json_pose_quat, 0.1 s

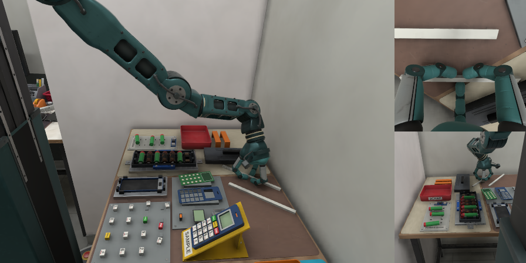R 588 12 -15, -1 1 -100, -33 94 1, 17, tips 0 -16 136, 12 7 135, -18 10 135. Base. Camera 280 -575 496, 17 87 -46, 99 -16 5
{"arm": {"position": [0.588, 0.012, -0.015], "rotation": [0.003, 0.167, -0.986, -0.005], "gripper": 0.017, "thumb": [0.000, -0.016, 0.136], "index": [0.012, 0.007, 0.135], "middle": [-0.018, 0.010, 0.135]}, "base": [0.000, 0.000, 0.000]}

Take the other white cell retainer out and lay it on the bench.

{"arm": {"position": [0.587, 0.012, -0.013], "rotation": [0.004, 0.167, -0.986, -0.005], "gripper": 0.038, "thumb": [0.000, -0.028, 0.138], "index": [0.024, 0.014, 0.136], "middle": [-0.023, 0.013, 0.137]}}
